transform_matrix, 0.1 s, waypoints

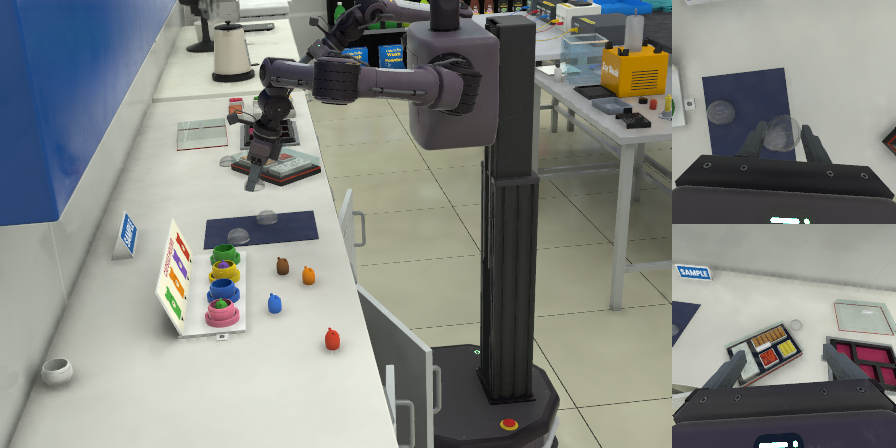R 404 -370 1109, 75 8 -66, 21 -97 11, 110. L 544 58 960, 33 -7 -94, -19 -98 0, 49. Base. Camera 450 2042 1664, -5 -92 -39, -100 8 -6
right matrix: 0.631 0.207 0.748 0.404 0.220 -0.972 0.083 -0.370 0.744 0.112 -0.659 1.109; gripper: 0.110
left matrix: 0.925 -0.191 0.329 0.544 -0.179 -0.982 -0.066 0.058 0.335 0.002 -0.942 0.960; gripper: 0.049
base: 0.000 0.000 0.000

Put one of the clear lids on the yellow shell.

right matrix: 0.631 0.206 0.748 0.404 0.220 -0.972 0.083 -0.371 0.744 0.112 -0.658 1.108
left matrix: 0.936 -0.122 0.331 0.554 -0.114 -0.993 -0.042 0.113 0.334 0.002 -0.943 0.958; gripper: 0.047
base: 0.001 -0.001 0.000
